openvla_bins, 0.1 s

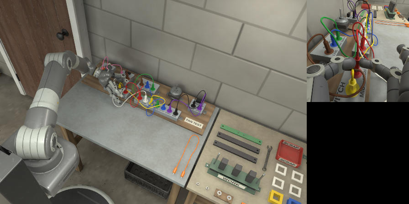R -166 -88 1624, 88 46 13, -29 73 -62, 5, tips 0 -17 158, 30 95 176, 0 12 161, -30 95 176. Base. Camera 1289, 6 -64 -77

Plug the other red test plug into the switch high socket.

127 128 128 128 128 128 0 128 128 128 128 128 128 128 128 128 128 128 128 128 128 128
